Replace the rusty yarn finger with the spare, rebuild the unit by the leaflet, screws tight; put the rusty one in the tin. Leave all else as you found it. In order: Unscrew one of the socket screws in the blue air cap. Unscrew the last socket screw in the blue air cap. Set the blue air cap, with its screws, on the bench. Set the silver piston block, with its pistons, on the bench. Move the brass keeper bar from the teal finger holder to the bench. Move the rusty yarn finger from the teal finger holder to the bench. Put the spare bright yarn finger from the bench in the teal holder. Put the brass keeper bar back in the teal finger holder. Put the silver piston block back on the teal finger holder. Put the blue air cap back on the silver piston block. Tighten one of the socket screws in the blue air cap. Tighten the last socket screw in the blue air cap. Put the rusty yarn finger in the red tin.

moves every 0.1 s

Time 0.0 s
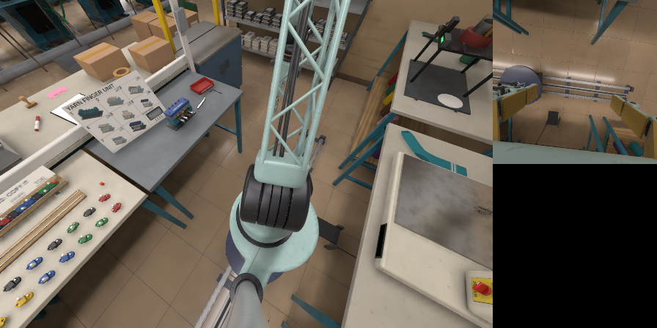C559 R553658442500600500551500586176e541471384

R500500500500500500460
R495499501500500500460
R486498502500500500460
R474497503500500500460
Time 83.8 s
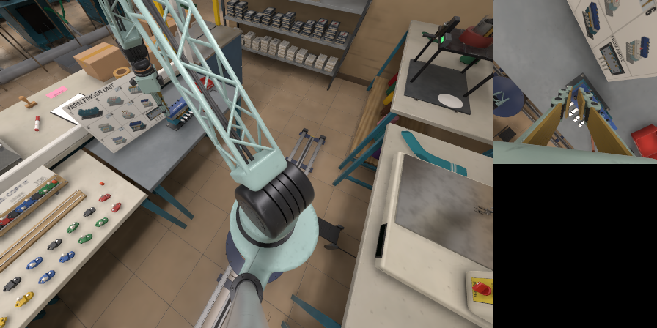C559 R386673441500600501475499597016e436499381

R520500501
R519500502
R509501506
R499501508
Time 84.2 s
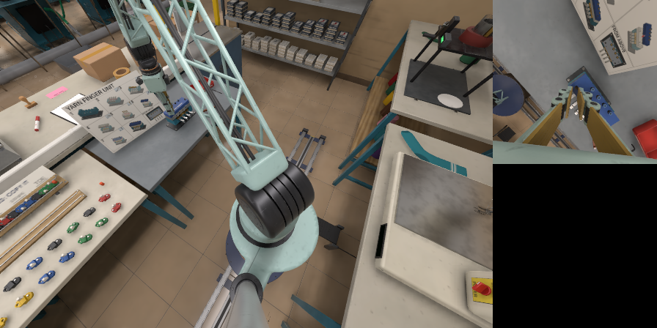C559 R392673444499600501476499597014e440498384

R489500506
R484500501
R480501499
R480501498
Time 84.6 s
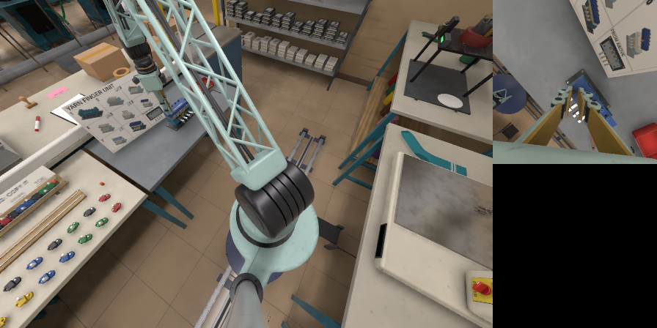C559 R387672444502600498475502597015e436501384

R488501497
R498501497
R508501499
R512501501
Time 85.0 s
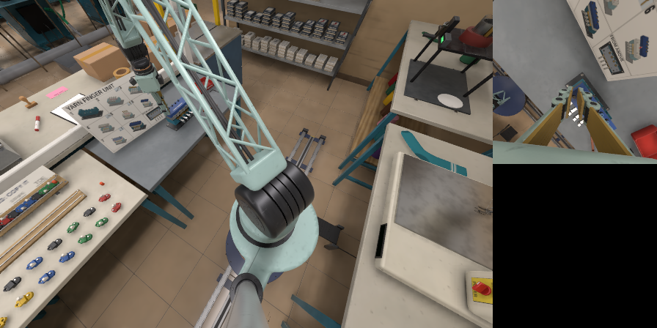C559 R385673442501600500475500597013e436500382

R509501502
hold
hold
R500500500500500500487
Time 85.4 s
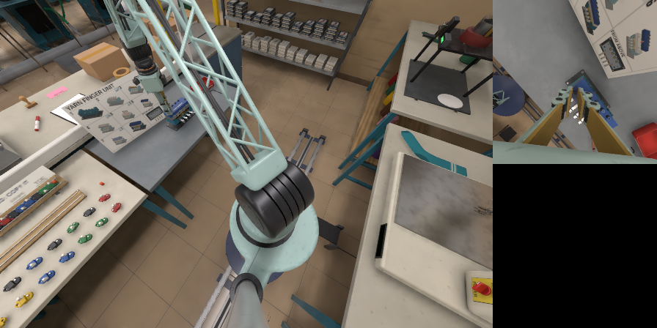C559 R388673443500600500476500597013e438499383

hold
hold
hold
hold
hold
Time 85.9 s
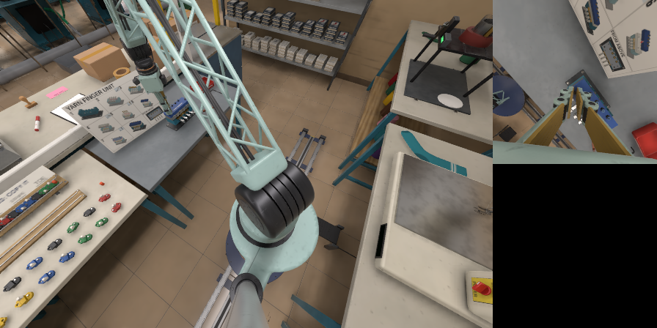C559 R389673443500600500476500597008e438499383

R500500500500515500500
R500500500500529500500
R500500500500534500500
R500500500500534500500
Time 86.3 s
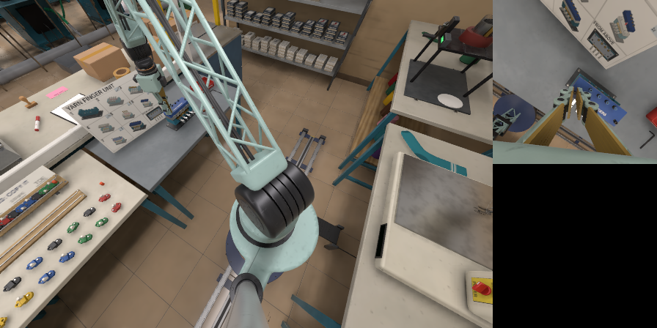C559 R389673443500600500510500599008e438499383

R500501500500534500500
R500501500500532500500
R499501500500520500500
hold
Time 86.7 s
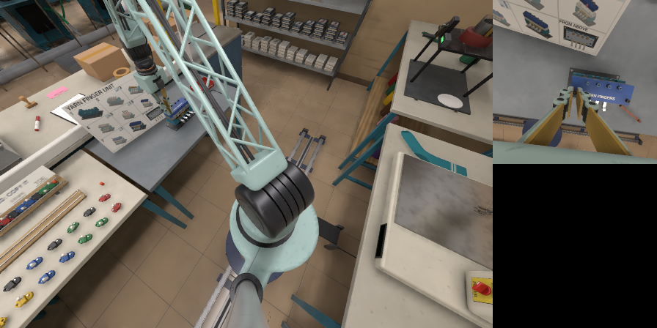C559 R388673443500600500551500586009e437499383

hold
hold
R500501500500500500510
R500501500500500500509
hold
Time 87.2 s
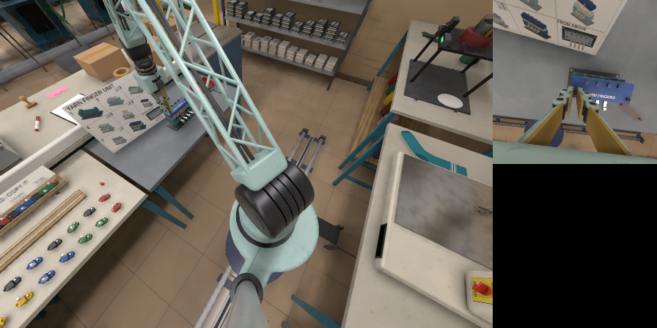C559 R388673443500600500552500586016e437499383

hold
hold
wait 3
R500491500
R500483502500499500500
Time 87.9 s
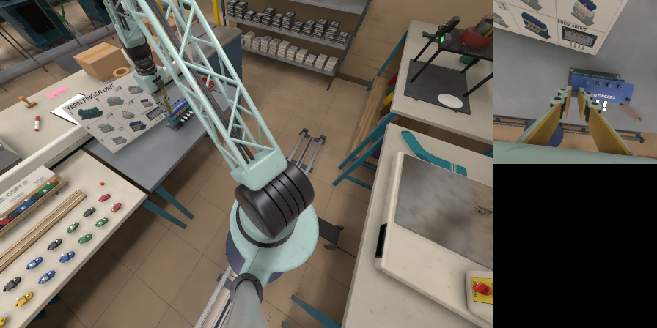C559 R389672443500600500551500586018e438498382

R504481507500494500500
R509487515500489500500
R515492525499482500500
R519495532499477500500
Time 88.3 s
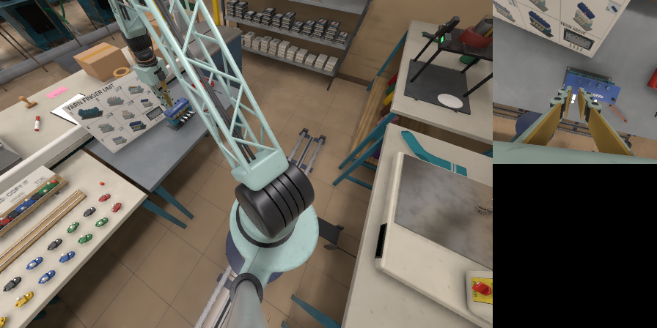C559 R392665449500600500536500593018e442496384

R521498536500475500500
R521500536500474500500
R521502535501474500500
R521506534501476500500
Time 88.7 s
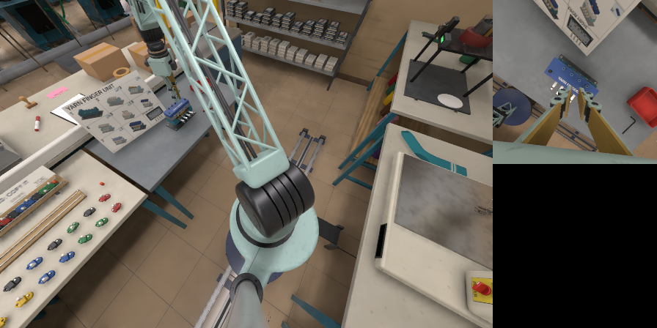C559 R401665464500600499498501600018e449500392

R517508527501480500500
R511510520502486500500
R505513510502493500500
R502513502
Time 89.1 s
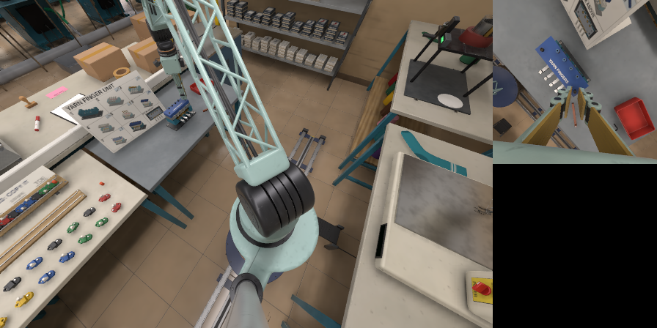C559 R407669474499600499476501597018e452506399

R500510499
R499507499
hold
R500501500
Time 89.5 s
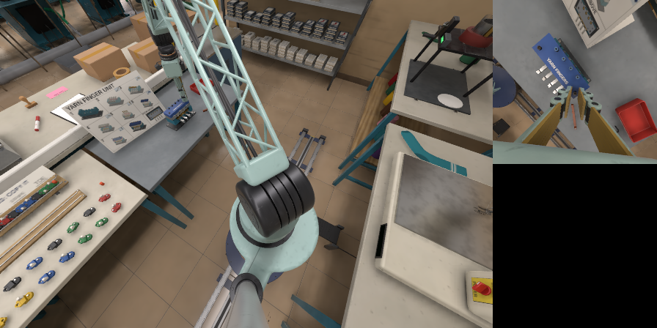C559 R407673473500600500476500597018e451507399

hold
hold
R506501502500500500495
R511501504
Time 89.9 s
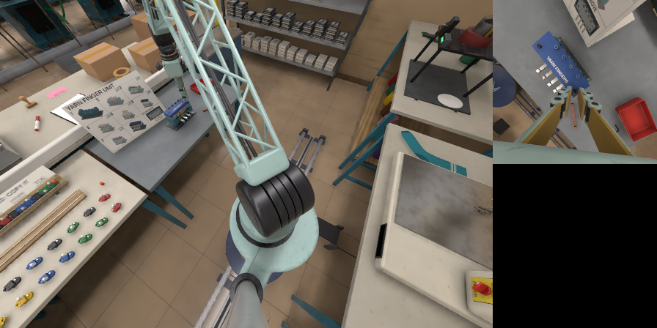C559 R408673474500600500476500597016e451507399

R508501506
R500500506
R492500503
R485500501
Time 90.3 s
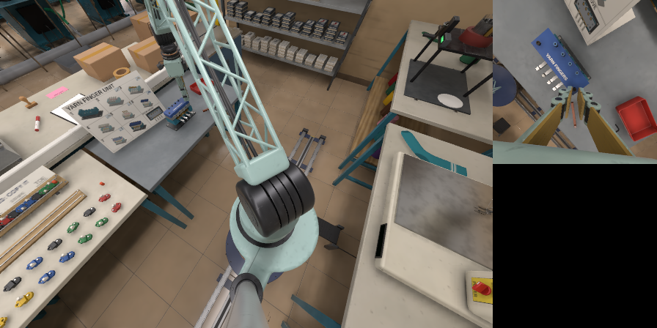C559 R409673475500600499476501597015e452508401

R480500499
R481500498
R490500495
R501500491
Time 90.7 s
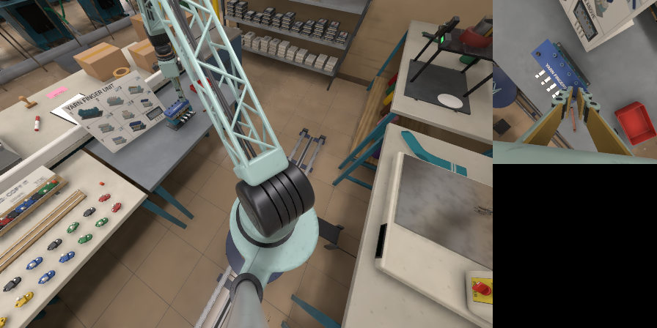C559 R403673472500600500476500597013e449509399

R510500494
R516500499
R520500501
R520500502499500499500
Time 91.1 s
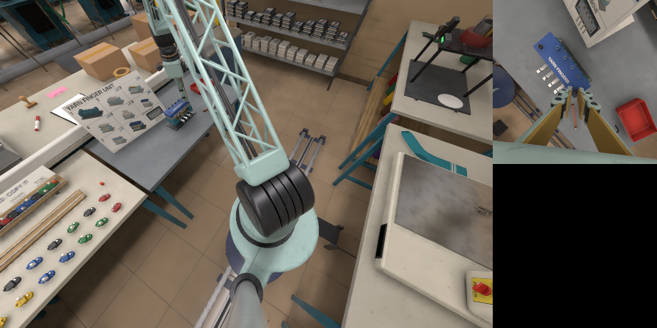C559 R408673473499600501476499597016e452506399

R511500506
R500500509
R490500507
R484500501
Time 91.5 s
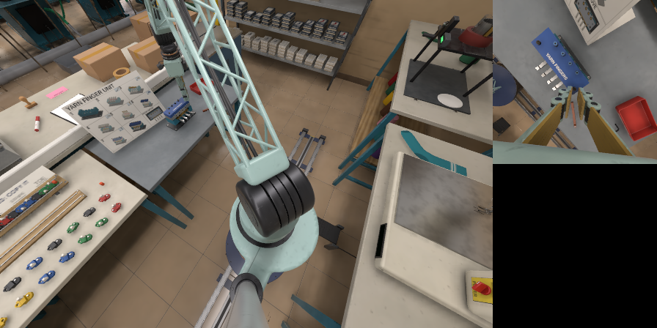C559 R408673475500600499475501597016e452508401

R480500499
R481500498
R490500495
R501500492
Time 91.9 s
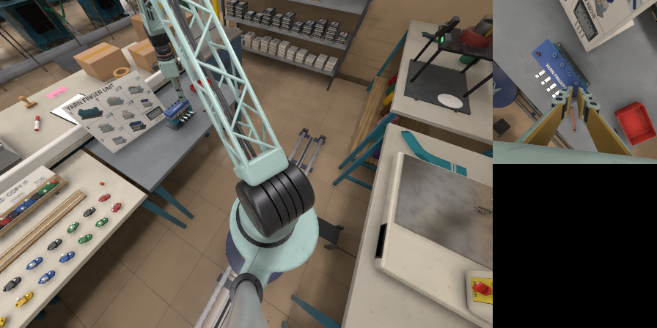C559 R403673472501600500475500597013e448509399

R511500494
R516500499
R519501501
R518500502
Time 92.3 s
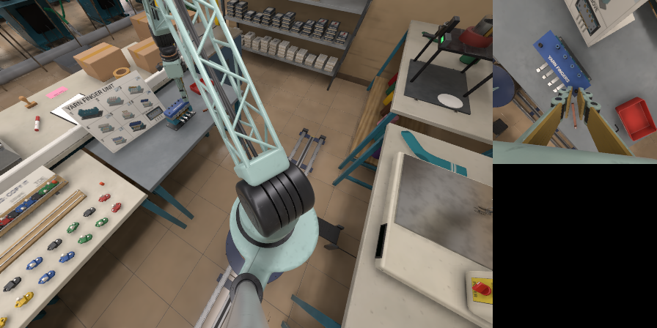C559 R409673473499600501475499597015e452506399

R509500505
R498500508
R488500506
R483501501
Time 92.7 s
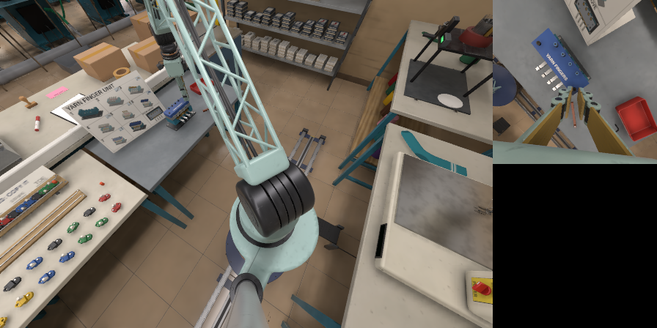C559 R408673475500600499475501597016e452508400

R480500499
R482500498
R490500495
R501500492
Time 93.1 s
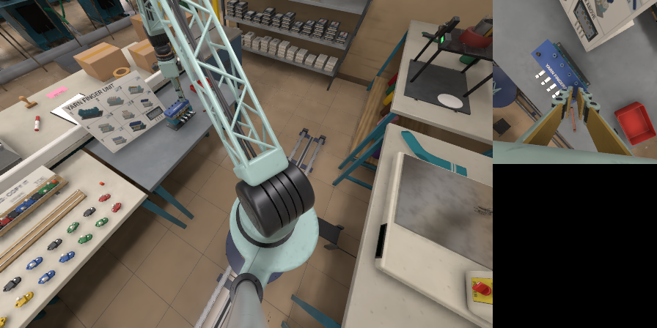C559 R403673473501600500476501597013e448509399

R511500494
R517500499
R520500501
R519500502
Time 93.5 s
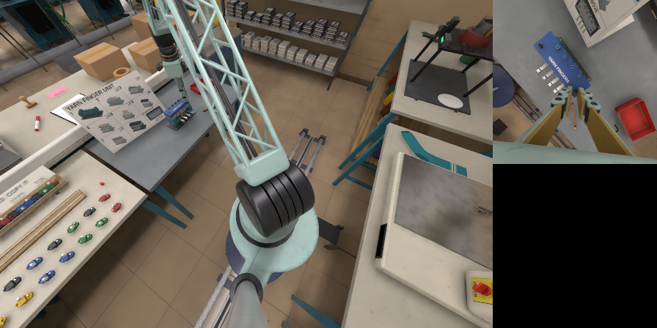C559 R409672473499600502475498597015e452506398

R510501506
R498502509
R488501506
R483501501
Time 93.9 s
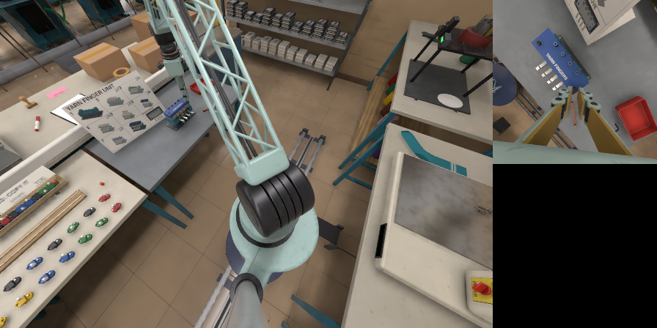C559 R408672475501600499475502597015e452508401

R480502499
R480501498
R489501498
R498501497
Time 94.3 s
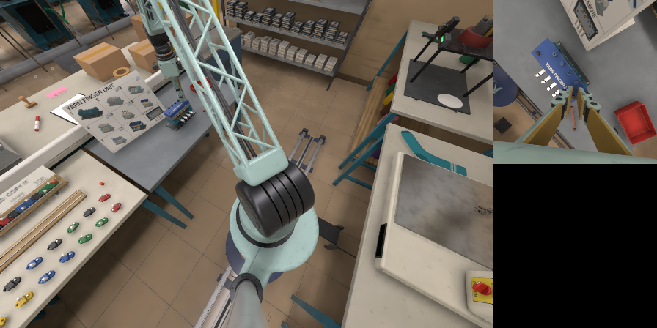C559 R403673473502600499476501597014e448509399

R507501499
R512500502
R509501503
hold
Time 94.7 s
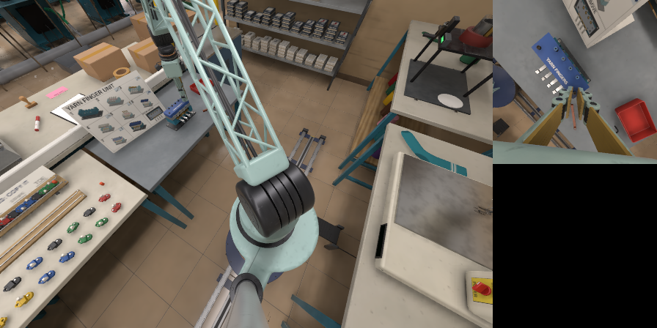C559 R407673474500600500475500597013e451507399

hold
R500500499500500500487
hold
R500500500
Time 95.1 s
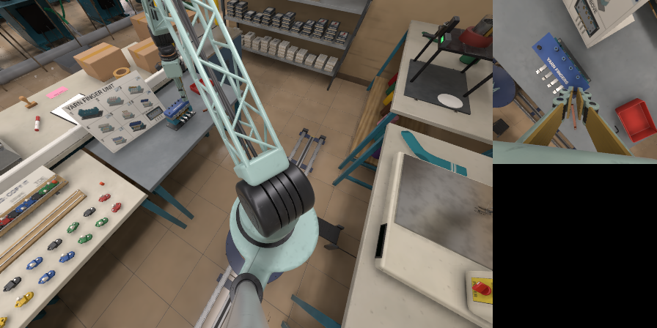C559 R407673473500600500475499597009e451507399

hold
hold
hold
R500500500500515500500
R500500500500529500500
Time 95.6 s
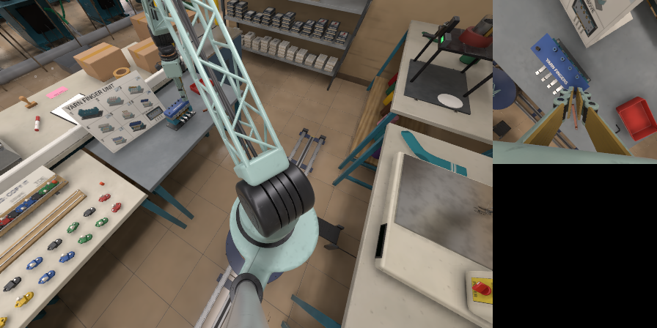C559 R407673473500600500484500599008e451507399

R500500500500534500500
R500501500500534500500
R500501500499534500500
R500501500499532500500
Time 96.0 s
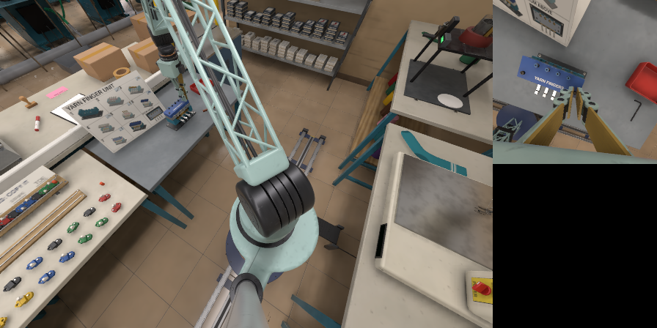C559 R407673473500600500535500594008e451507399

R500501500500520500500
hold
hold
hold
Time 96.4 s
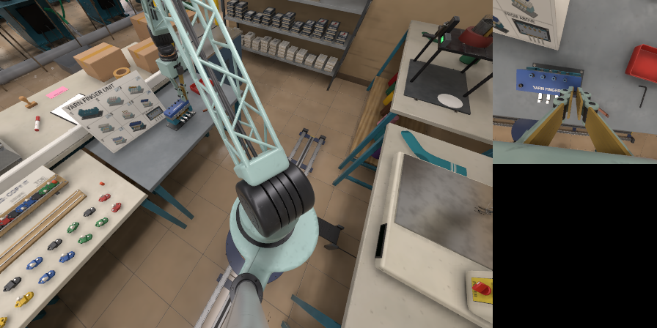C559 R407673473500600501551499586009e451507399

R500501500499500500510
R500501500500500500509
hold
hold
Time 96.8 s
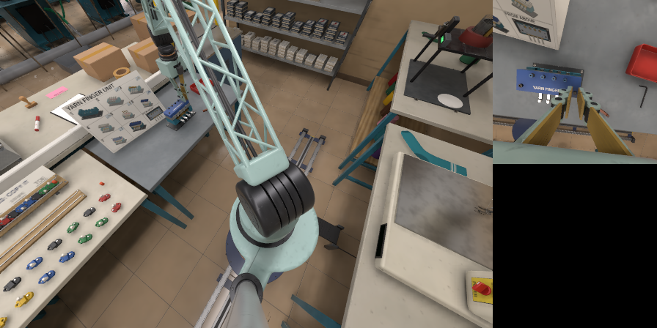C559 R407673473500600500551500586017e451507399

hold
hold
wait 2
R500491500
R501483501500499500516
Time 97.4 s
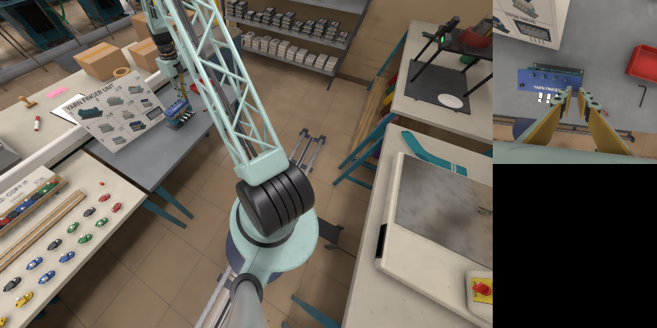C559 R407670473500600500551500586018e451507399

R508481503500494500500
R518487508500488500500
R532494513500481500500
R542500517499476500500
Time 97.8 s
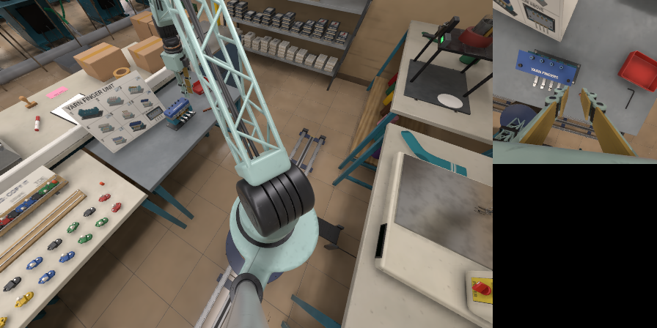C559 R417666478500600501530499595034e457502399

R548508520499473500500
R549514520500473500500
R547522518500473500500
R543530517501473499500
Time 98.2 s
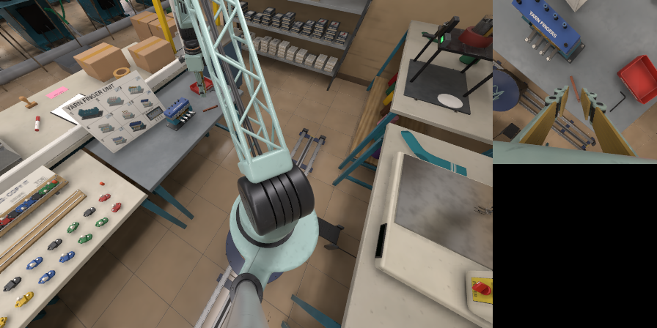C559 R435671485499600499494501600034e469505407

R534539514501473499500
R525542510501474499500
R515539506501479499500
R506532503502485499500
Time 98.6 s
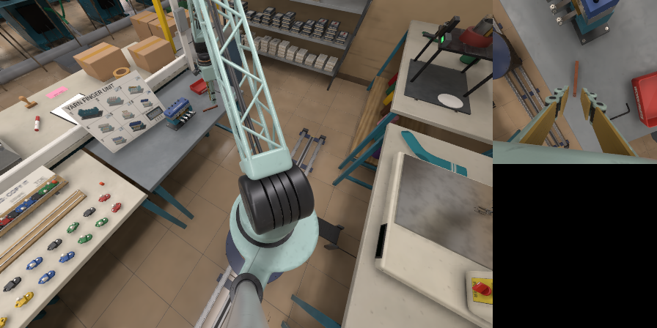C559 R447690490499600498455501589034e474517416

R501519500502492499500
R499509500
hold
hold
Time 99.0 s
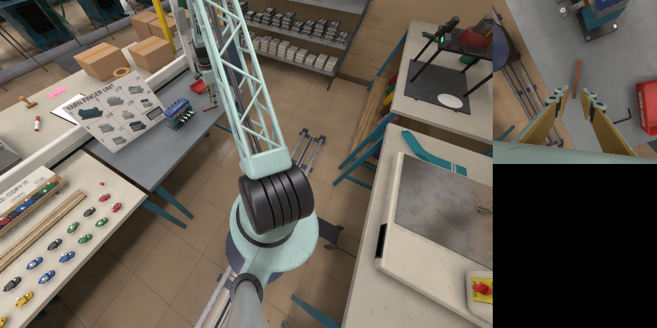C559 R447694490500600500451500587034e473520418

R501511500500500500490
R502520501
R501518501
R500507501501501500500
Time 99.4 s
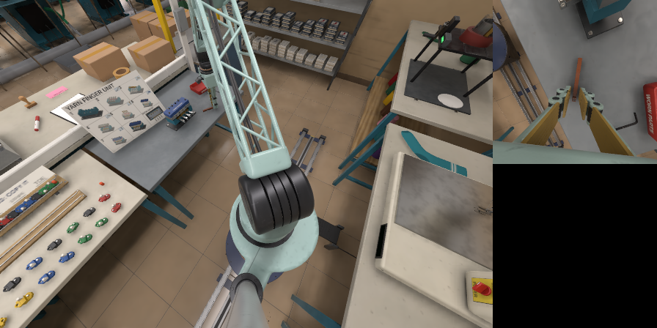C559 R448700490500600499451501587024e472524420

R500503500
R500506500
R500505500
R500501500
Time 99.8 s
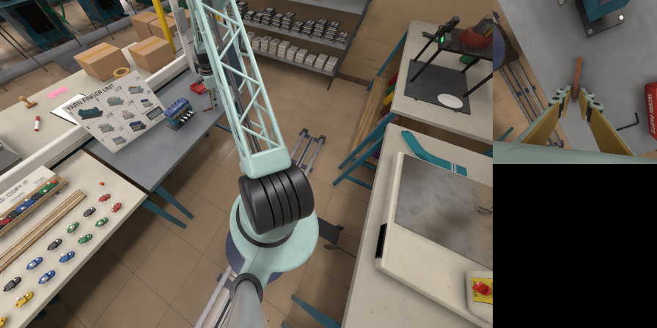C559 R448702490500600500452500588024e472525420

hold
R500500500500500500476
R500500500
hold
hold
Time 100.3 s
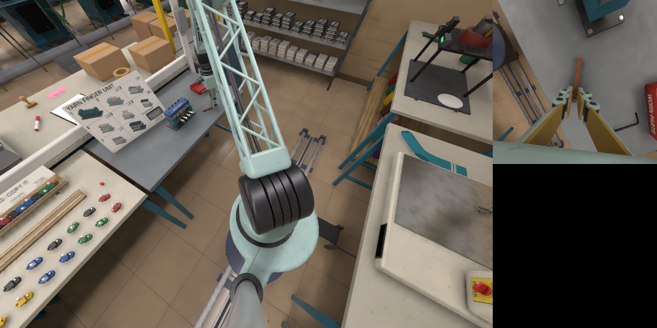C559 R448702490500600500452500588010e472525420

hold
hold
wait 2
R500492500
R500484500
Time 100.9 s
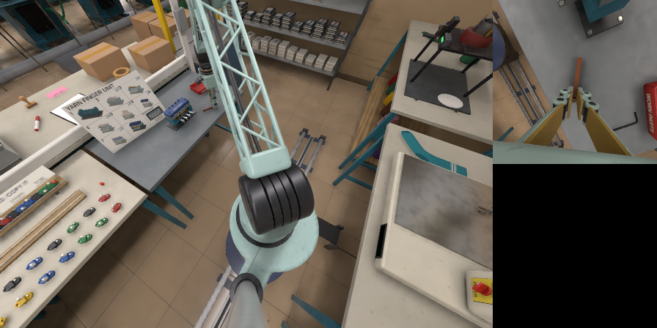C559 R448701490500600500452500588009e472524420

R500474500
R500470500
R500473499
R500480500
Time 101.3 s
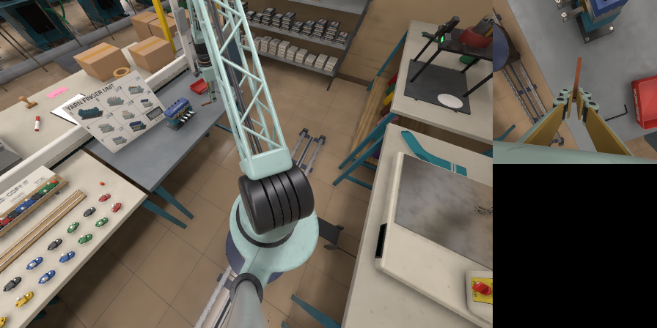C559 R448688490500600501452499588009e473516416

R500490501
hold
hold
hold
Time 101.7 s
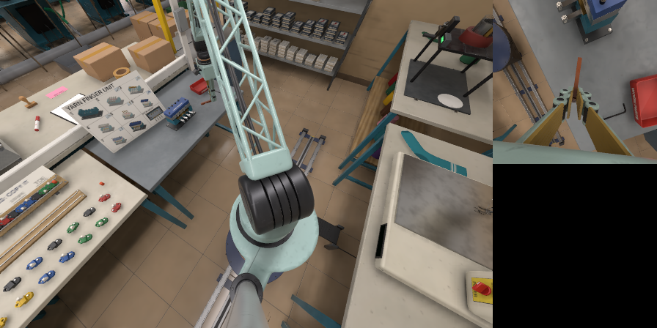C559 R448687490500600500452500588009e474515415

B500499500
B500493504
B500482510
B500468517
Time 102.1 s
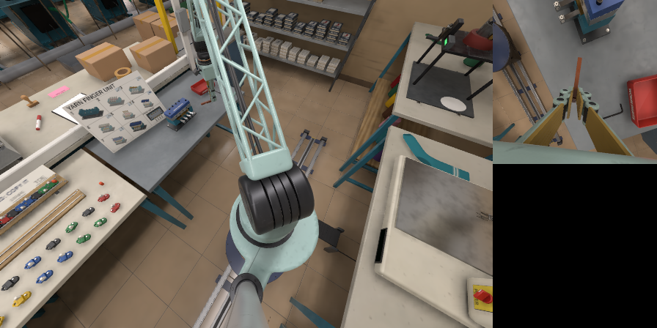C559 R448687490500600501452499588009e474515415

B499456523
B498448527
R500500500 B498443530
B496442531
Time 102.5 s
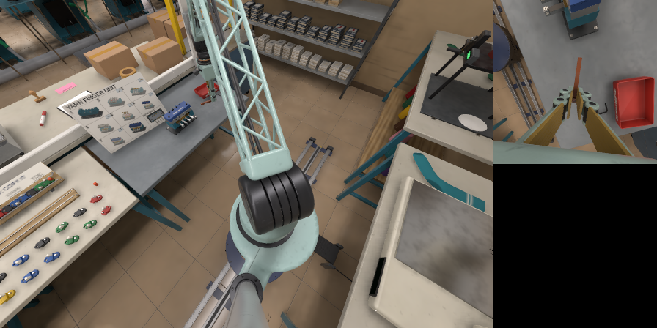C559 R448687490500600500452500588009e474515413

B494444530
R501499500500500501500 B494450527
R500500500 B494458523
B495469517
